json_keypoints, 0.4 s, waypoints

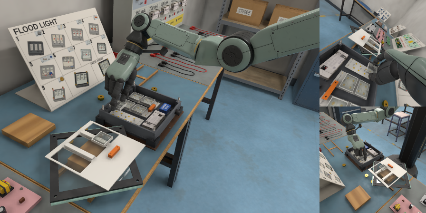R 714 116 74, 0 2 -100, -7 100 2, 8, tips 21 56 146, 28 114 151, 8 52 90, -13 48 80. Base. Camera 219 691 576, 42 -71 -57, -81 -58 13
{"arm": {"points": [713.6, 113.2, 193.5, 714.5, 102.4, 73.2, 712.5, 130.0, 73.9], "thumb": [21.5, 56.3, 146.2], "index": [28.1, 113.7, 150.9], "middle": [7.8, 52.3, 89.6], "ring": [-13.4, 48.4, 79.9]}, "base": [0.0, 0.0, 0.000]}

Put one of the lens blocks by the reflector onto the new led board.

{"arm": {"points": [712.1, 112.1, 167.1, 712.6, 107.1, 46.7, 711.4, 127.1, 47.6], "thumb": [23.1, 66.1, 142.2], "index": [27.5, 104.0, 152.1], "middle": [7.7, 52.7, 89.4], "ring": [-13.4, 48.4, 79.4]}, "base": [-0.1, 0.0, 0.000]}
